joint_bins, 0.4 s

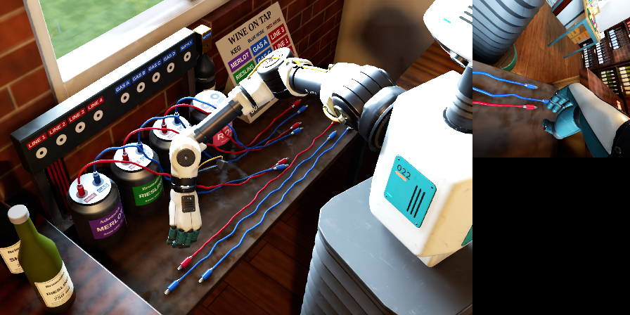R joints -27 64 87 -78 48 71, 310 -411 114, 26 -20 -94, 21 97 -14, 22, tips 15 28 124, 21 65 125, 4 66 125, -13 66 121, -28 68 110. Torso joints 452. Base. Camera 608 303 1187, -38 -58 -72, -85 53 1

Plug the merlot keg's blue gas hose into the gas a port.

121 127 130 127 174 140 59 128 128 128 128 128 128 128 128 128 128 128 128 128 128 128 128 128 128 128
